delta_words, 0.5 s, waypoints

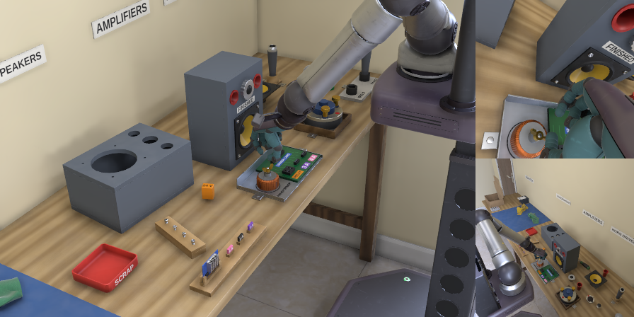R 45 810 1358, 0 100 0, -56 0 83, 12, tips 17 28 107, 18 66 108, 6 43 74, -10 42 64, -22 39 59. Base. Camera 1691, -2 51 86, 100 3 0

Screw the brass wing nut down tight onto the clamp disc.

R left 1 up 2 away 2 ccw 2 open 1t500499499i500500500m500500500r500499501l500500500 B500500500
